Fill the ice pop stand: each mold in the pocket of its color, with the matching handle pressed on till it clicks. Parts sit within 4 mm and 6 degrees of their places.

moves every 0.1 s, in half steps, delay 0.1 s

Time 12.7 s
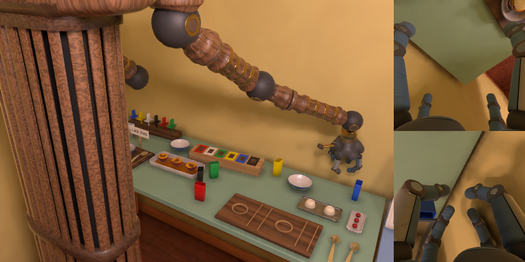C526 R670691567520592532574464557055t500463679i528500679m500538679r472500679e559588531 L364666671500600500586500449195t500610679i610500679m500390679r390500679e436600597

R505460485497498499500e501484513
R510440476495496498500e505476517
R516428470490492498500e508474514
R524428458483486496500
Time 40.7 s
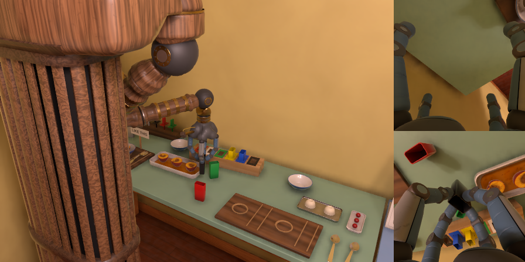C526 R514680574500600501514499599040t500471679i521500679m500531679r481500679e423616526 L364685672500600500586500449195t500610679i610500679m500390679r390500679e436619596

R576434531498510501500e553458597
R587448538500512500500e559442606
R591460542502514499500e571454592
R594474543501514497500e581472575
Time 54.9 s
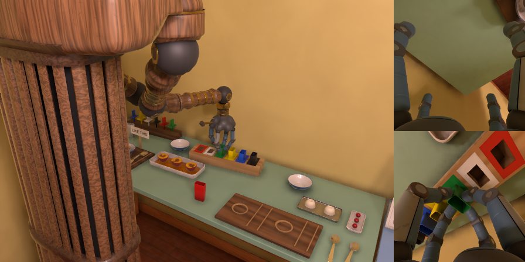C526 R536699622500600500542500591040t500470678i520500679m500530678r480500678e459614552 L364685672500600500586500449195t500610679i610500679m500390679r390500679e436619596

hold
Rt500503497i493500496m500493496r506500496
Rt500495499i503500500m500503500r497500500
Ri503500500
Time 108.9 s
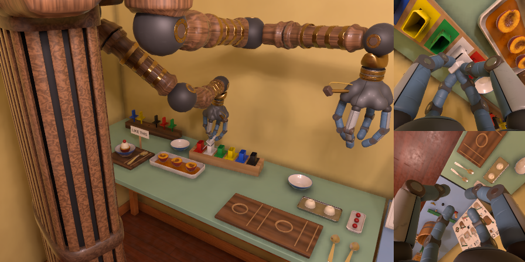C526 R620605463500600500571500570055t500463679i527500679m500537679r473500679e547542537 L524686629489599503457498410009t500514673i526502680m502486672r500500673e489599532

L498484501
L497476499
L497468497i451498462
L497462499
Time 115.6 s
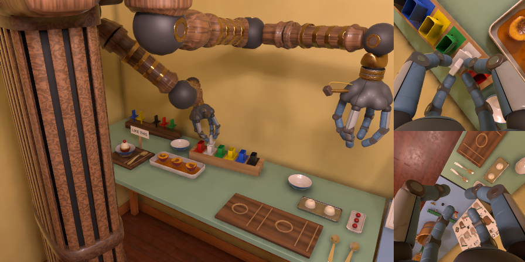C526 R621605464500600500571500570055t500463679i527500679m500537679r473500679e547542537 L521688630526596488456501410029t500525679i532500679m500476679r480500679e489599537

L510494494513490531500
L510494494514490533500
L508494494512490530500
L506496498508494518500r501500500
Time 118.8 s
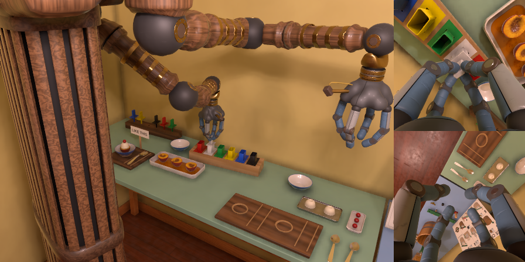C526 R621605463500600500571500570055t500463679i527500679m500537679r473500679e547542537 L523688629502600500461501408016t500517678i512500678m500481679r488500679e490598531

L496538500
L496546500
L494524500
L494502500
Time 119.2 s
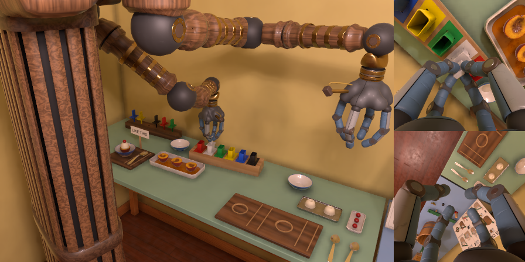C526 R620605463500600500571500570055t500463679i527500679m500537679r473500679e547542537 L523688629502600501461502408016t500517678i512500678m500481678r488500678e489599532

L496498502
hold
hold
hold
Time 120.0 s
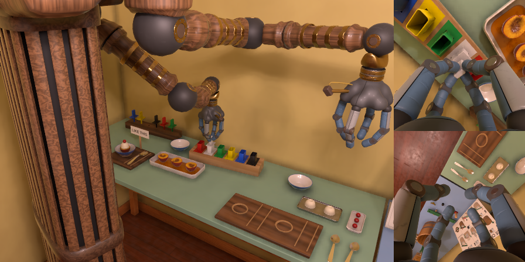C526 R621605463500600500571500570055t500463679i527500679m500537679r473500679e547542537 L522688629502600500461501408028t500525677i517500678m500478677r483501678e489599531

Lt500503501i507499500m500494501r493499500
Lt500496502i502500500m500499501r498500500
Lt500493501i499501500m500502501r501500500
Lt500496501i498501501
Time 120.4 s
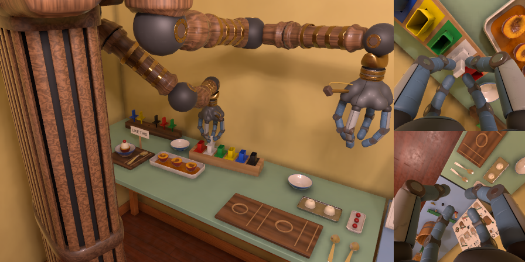C526 R621605463500600500571500570055t500463679i527500679m500537679r473500679e547542537 L522688629502600500461500408034t500527679i522500678m500473679r478500679e489599531

Li498500501r502500500
hold
hold
hold
L497478499e510486502
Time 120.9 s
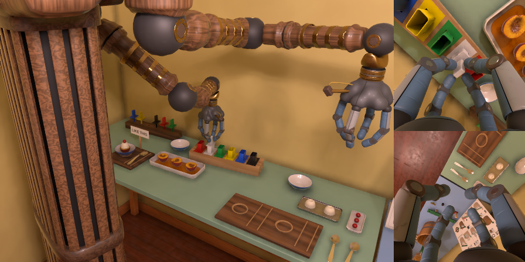C526 R621605463500600500571500570055t500463679i527500679m500537679r473500679e547542537 L522688629502600500461500408031t500525679i520500679m500475679r480500679e489599531

L493458503e513480501
L473454520e510488513
L453462539500502500500e506498530
L435472557e504502546
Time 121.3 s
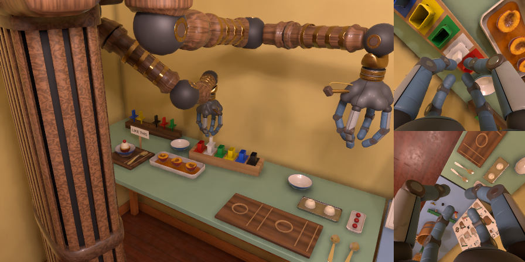C526 R621605463500600500571500570055t500463679i527500679m500537679r473500679e547542537 L517679633502600500460501408030t500525679i520500679m500475679r480500679e491596532

L424480566500502500500e500506556
L420486568e496508562
L420488568500502500500e493508566
L420492568501502502500e490508569
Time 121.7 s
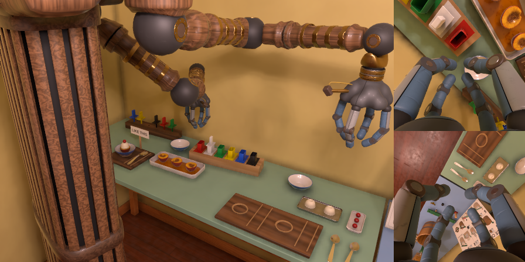C526 R621605464500600500571500570055t500463679i527500679m500537679r473500679e547542537 L500676648502600500459500409030t500525679i520500679m500475679r480500679e490598544

L420494568501502502500e486508571
L420494568e484508572
L420494568500502500500e483506574
L420498568e481502575
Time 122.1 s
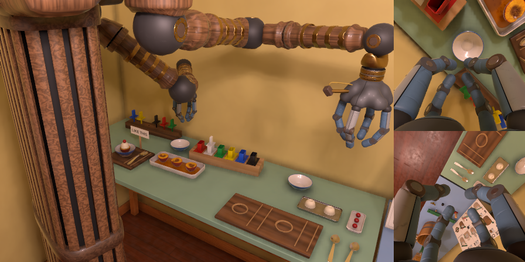C526 R621605463500600500571500570055t500463679i527500679m500537679r473500679e547542537 L483675664501600499457500409030t500525679i520500679m500475679r480500679e487600560

L418498569502502499500e477500575
L420498568e472500574
L419500566503502501500e470498575
L419500566e469496576
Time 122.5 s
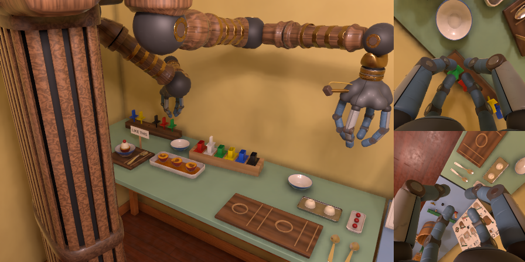C526 R620605464500600500571500570055t500463679i527500679m500537679r473500679e547542537 L465675679501600499456500410030t500525679i520500679m500475679r480500679e481600577

L421502565503502501500e465494577
L422502567e461492579
L422502567502502499500e457490579
L421504565e454488577
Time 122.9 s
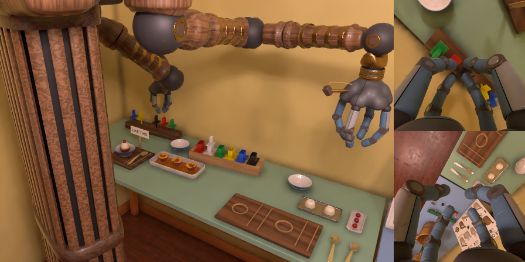C526 R620605464500600500571500570055t500463679i527500679m500537679r473500679e547542537 L448676695501600499455500411030t500525679i520500679m500475679r480500679e472598594

L421506565503502501500e450484577
L422508567503502501500e444482575
L423508564503502501500e438482575
L428512560e438482569
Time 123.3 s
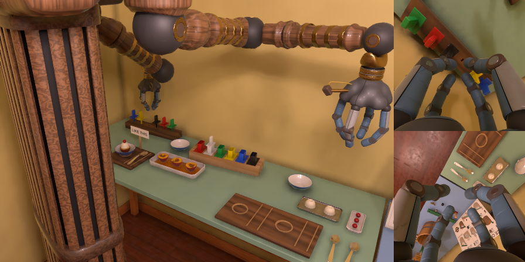C526 R620605464500600500571500570055t500463679i527500679m500537679r473500679e547542537 L430678710500600499453499412030t500525679i520500679m500475679r480500679e460594611

L436514555502502499500e437478563
L447516544
L460516534
L476516521
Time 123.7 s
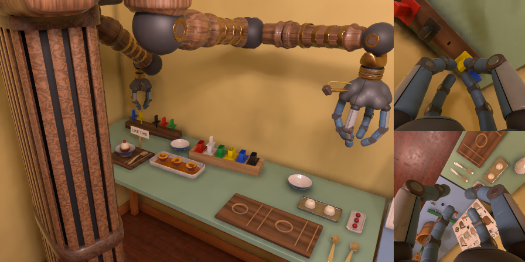C526 R620604464500600500571500570055t500463679i527500679m500537679r473500679e547542537 L417682721501600499452499412030t500525679i520500679m500475679r480500679e446590623

L489516509
L496508500503500501500
hold
hold
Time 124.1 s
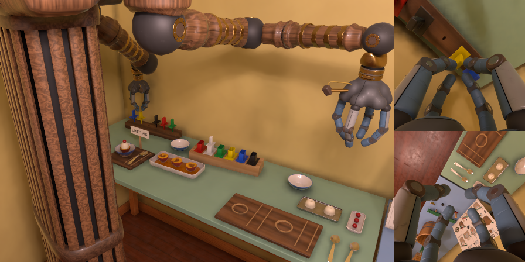C526 R620605464500600500571500570055t500463679i527500679m500537679r473500679e547542536 L416685722500600500452500412030t500525679i520500679m500475679r480500679e443590624

hold
hold
hold
L500498496
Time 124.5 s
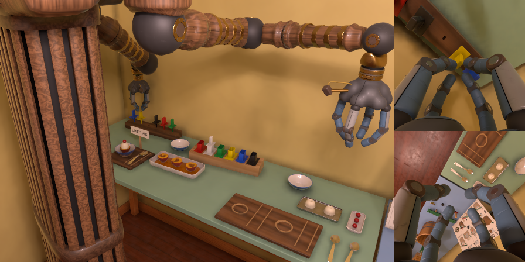C526 R620604464500600500571500570055t500463679i527500679m500537679r473500679e547542537 L416685722500600500452500412030t500525679i520500679m500475679r480500679e444590624

L502496495
hold
hold
hold
L500518496
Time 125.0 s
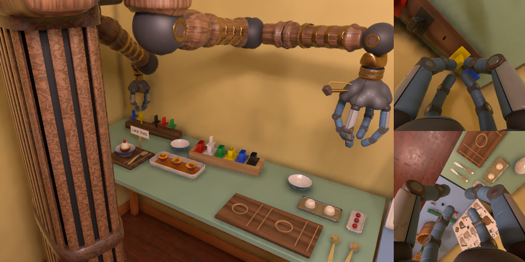C526 R620605464500600500571500570055t500463679i527500679m500537679r473500679e547542536 L416685722500600500452500412030t500525679i520500679m500475679r480500679e444591624

L498536496
L498534496
L499520498
L500508496
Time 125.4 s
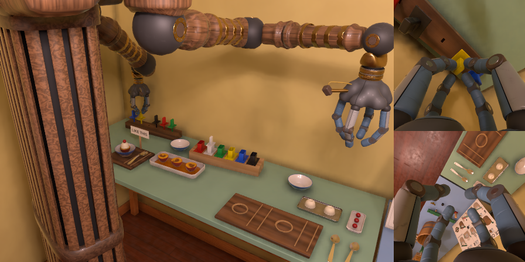C526 R620604464500600500571500570055t500463679i527500679m500537679r473500679e547542537 L416692722500600500452500412030t500525679i520500679m500475679r480500679e440592625

hold
hold
hold
Lt500496500i497500500m500502500r503500500
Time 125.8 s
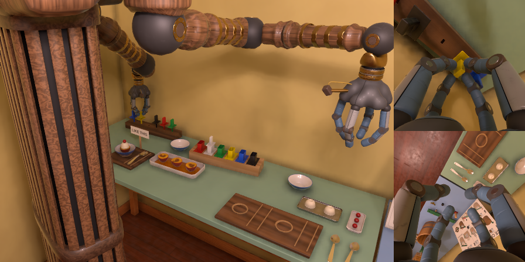C526 R620605464500600500571500570055t500463679i527500679m500537679r473500679e547542536 L416692722500600500452500412030t500525679i520500679m500475679r480500679e440592625

Lt500494500i494500500m500504500r505500500
Lt500494499m500504500r505500500
Lt500494499i494500499m500505500r505500500
Lt500499500i494500500m501500500r505500500
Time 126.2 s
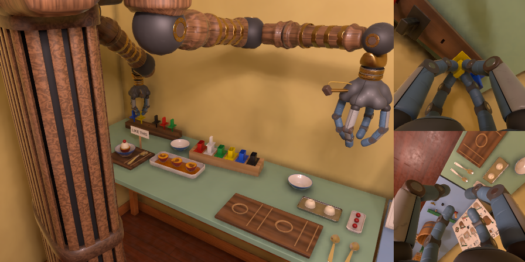C526 R620604464500600500571500570055t500463679i527500679m500537679r473500679e547542537 L416693722500600500452500412022t500519679i515500679m500478679r484500679e440592625

Li499500500r506500500
Lt500492496i489500493m500511494r510500494
Lt500479488i471500479m500530482r528500480
L499494498t500475484i463500472m499536476r534500473
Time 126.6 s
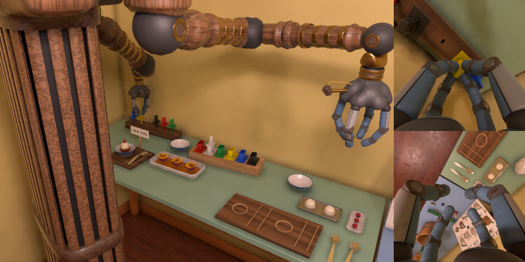C526 R620605464500600500571500570055t500463679i527500679m500537679r473500679e547542536 L416692722500600500452500412019t500518679i514500679m500479678r487500679e440592625

L499478498t500476484i465500473
L498460496m500534477
L500448496
L502442495t500475483i463500471m500536475r535500472e524482501
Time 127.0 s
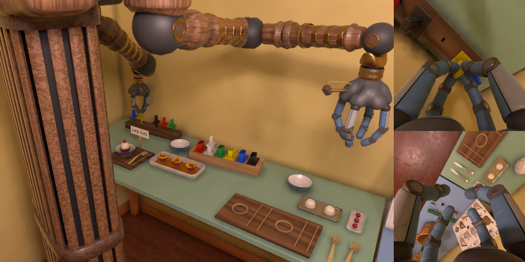C526 R620604464500600500571500570055t500463679i527500679m500537679r473500679e547542536 L416687722500600500452500412017t500517678i513500679m500480678r488500678e443591624

L511432489t500472481i460500467m500540471r539500468e535480496
L522422480t500469478i456500462m500544466r542500463e545484488
L539424464t500468476i454501459m500545464r544501460e558494472
L559430450e567498457
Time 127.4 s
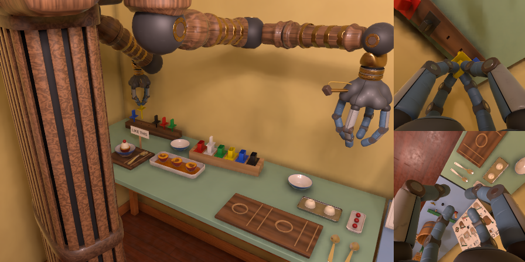C526 R620605464500600500571500570055t500463679i527500679m500537679r473500679e547542536 L419672719500600501452501412017t500516678i513500678m500480678r488500678e455589619

L571440440e569502448
L575450436e565504443
L578462433498498501500e559506439
L580468432e556504436
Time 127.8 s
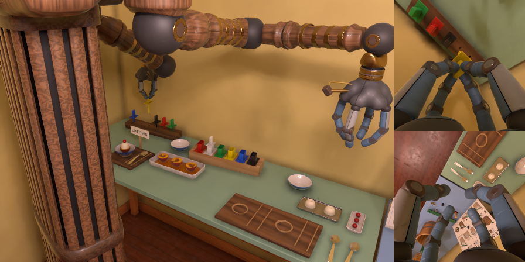C526 R620605464500600500571500570055t500463679i527500679m500537679r473500679e547542537 L435659707500600501453501412017t500516678i512500678m500480678r488500678e470591605

L582474431e551504435
L584476431e549502436
L584480431497498499500e545500436
L585482432e540498434
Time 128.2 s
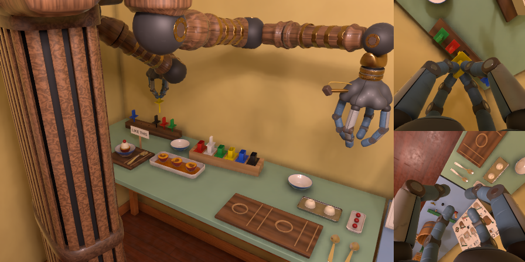C526 R620605464500600500571500570055t500463679i527500679m500537679r473500679e547542537 L454654692500600501453501412017t500516678i512500678m500480678r488500678e482592589

L584486431e537498433
L584488431e535498433
L582490431498498501500e531498433
L582492431e527494435
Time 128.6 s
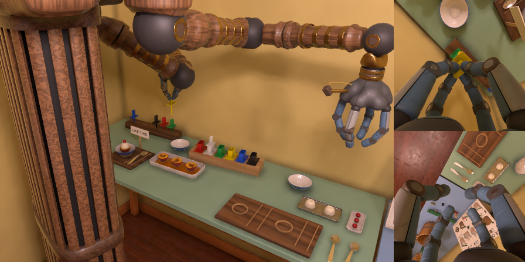C526 R620605464500600500571500570055t500463679i527500679m500537679r473500679e547542537 L473651677500600501454501411016t500516678i512500678m500480678r488500678e489593572

L582494431e523492436
L582496431e522492439
L583498433
L583500433497498499500
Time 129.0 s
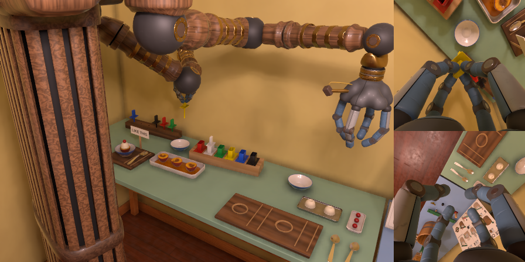C526 R621605463500600500571500570055t500463679i527500679m500537679r473500679e547542537 L491650662500600501455501411016t500516678i512500678m500480678r488500678e494592556

L582502431
L580504432e514486444
L581506434500498500500e513484447
L581508434e509486453
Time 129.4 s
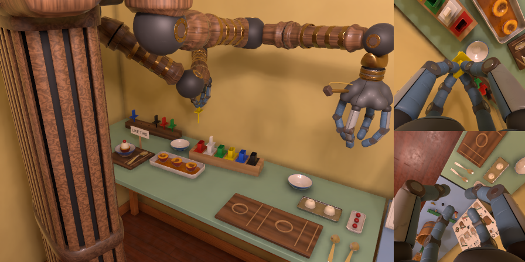C526 R621605463500600500571500570055t500463679i527500679m500537679r473500679e547542537 L511651647500600500456500410016t500516678i512500678m500480678r488500678e497590542

L581512434e506488456
L579514435e505488461
L579518435499500498500e505490465
L577524436499498498500e503492471
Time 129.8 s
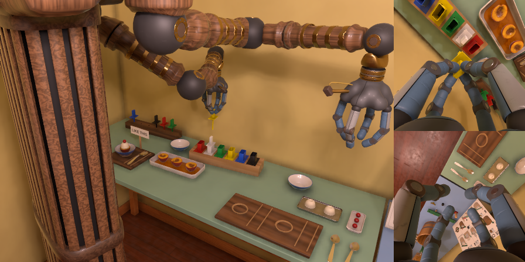C526 R621605463500600500571500570055t500463679i527500679m500537679r473500679e547542537 L529654632499600500457500410016t500516678i512500678m500480678r488500678e497588531

L569530441e502492478
L561532449
L549536460
L532538472
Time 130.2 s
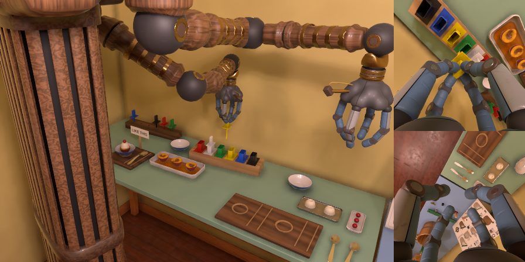C526 R621605463500600500571500570055t500463679i527500679m500537679r473500679e547542537 L545661619499600500458500409016t500516678i512500678m500480678r488500678e497587526

L515532485
L504524494
L499512498
L497502499
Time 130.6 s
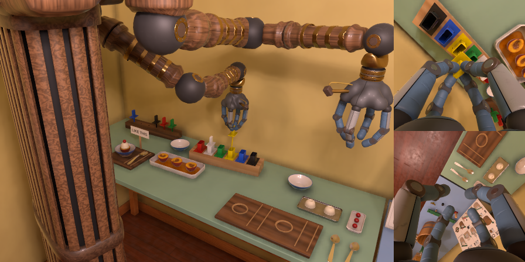C526 R621605463500600500571500570055t500463679i527500679m500537679r473500679e547542537 L549668616500600500458500409016t500516678i512500678m500480678r488500678e496589526

hold
hold
hold
hold
L494498502
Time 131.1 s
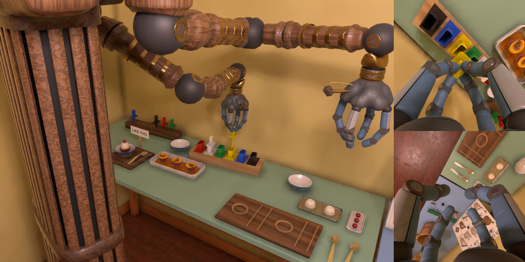C526 R621605463500600500571500570055t500463679i527500679m500537679r473500679e547542537 L549668616500600500457500410016t500516678i512500678m500480678r488500678e496589526

L493500505
Lt501469476m500544465r544500459
hold
hold
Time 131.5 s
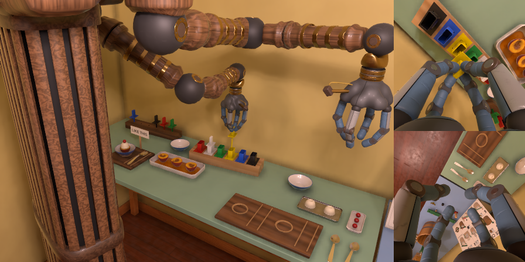C526 R621605463500600500571500570055t500463679i527500679m500537679r473500679e547542537 L549669617500600500457500410016t500516678i512500678m500480678r488499678e496589526

L496518500500498500500t501471479i456501462m500542468r542500463
L496542500499496498500t501476484i462501470m500536476r535500471
L496564500t501478486i465501473m500533479r533500474e493514520
L496572500t501476485i463501471m500535477r535500472e493516525
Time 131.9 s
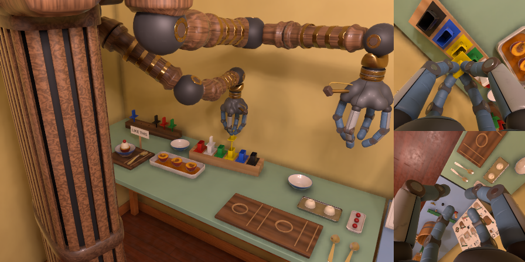C526 R621605463500600500571500570055t500463679i527500679m500537679r473500679e547542537 L549677617500600500459500409017t500516678i513500678m500480678r488499678e494591528

L496558500t501473481i459501466m500539472r539500467
L497540499t501470478i456500461m500543467r543500462
L497532499t501468477i454500458m500545465r544500460
L496532500t501469477
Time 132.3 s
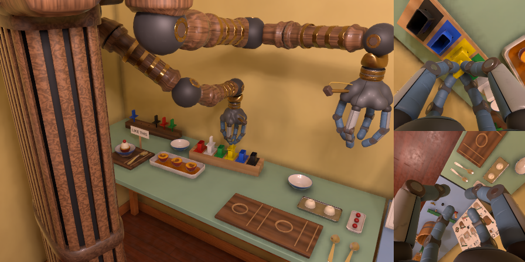C526 R621605463500600500571500570055t500463679i527500679m500537679r473500679e547542537 L549688617500600500459500409016t500516678i512500678m500480678r488499678e492595531

L496536502t500468477i455500460m500545464
L494542502
L494522502
L494500502
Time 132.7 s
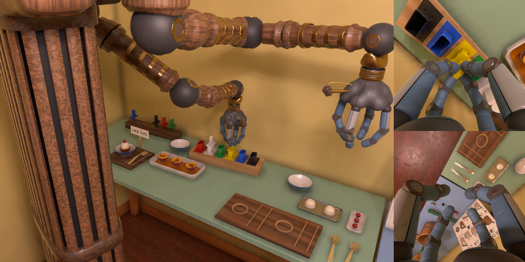C526 R620605463500600500571500570055t500463679i527500679m500537679r473500679e547542537 L549688616501600500459501409016t500516678i512499678m500480677r488499678e492595532

L496496502
hold
hold
hold
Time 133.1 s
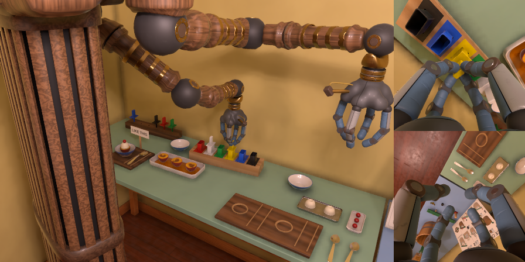C526 R621605464500600500571500570055t500463679i527500679m500537679r473500679e547542537 L549688617501600500459500409016t500516678i512500678m500480678r488499678e492595531

Lt500488492i475500482m500525484r523500483
Lt500511500i509500501m500492500r491500501
Lt500512498
Lt500513499i509498501m500491500r491498501
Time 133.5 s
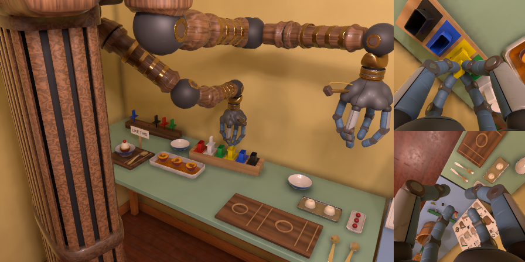C526 R621605463500600500571500570055t500463679i527500679m500537679r473500679e547542537 L549688617501600500459500409028t500524677i517500678m500476677r483500678e492595531

Lt500503501i507499500m500494501r493499500
Lt500497502i501500500m500500501r498500500
Lt500495502m500503502r501501501
Li498501501
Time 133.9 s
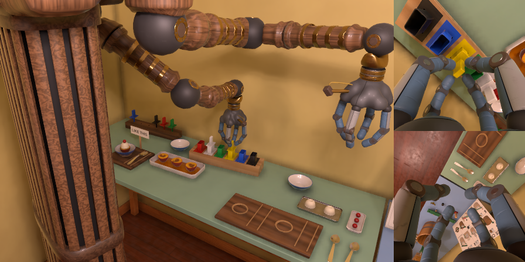C526 R621605463500600500571500570055t500463679i527500679m500537679r473500679e547542537 L549688617501600500459500409034t500526678i522499679m500473679r478499678e492595531

Li498501500r502501500
hold
Li499500500r501500500
hold
L497494499
L497476499e512486502
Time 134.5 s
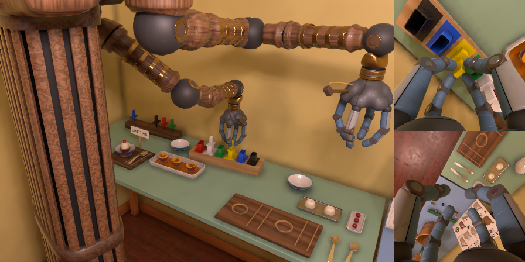C526 R621605463500600500571500570055t500463679i527500679m500537679r473500679e547542537 L549688617501600500459500409031t500525679i520500679m500475679r480500679e492595531

L492460501e514482496
L467456509
L439460519500502500500
L417470530
